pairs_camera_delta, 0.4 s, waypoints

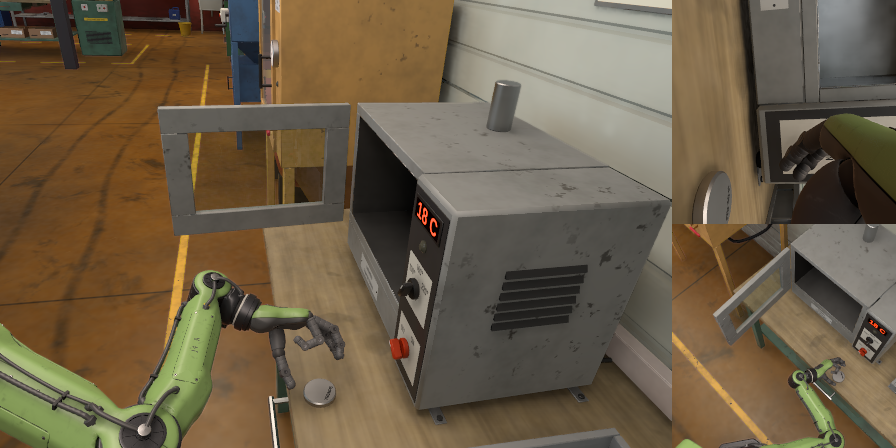R -38 250 817, 50 83 -23, 84 -41 36, 82, tips 15 -2 125, 23 95 125, 6 95 125, -10 40 66. Camera 684, 5 -87 -48

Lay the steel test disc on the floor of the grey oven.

position x=-7 y=+8 z=+5 rotation rx=-6.6 ry=-4.6 rz=+0.6 grip=+1 thumb thumb_x=+0 thumb_y=+0 thumb_z=+0 index index_x=+0 index_y=+0 index_z=+0 middle middle_x=+0 middle_y=+0 middle_z=+1 ring ring_x=+0 ring_y=+0 ring_z=+0
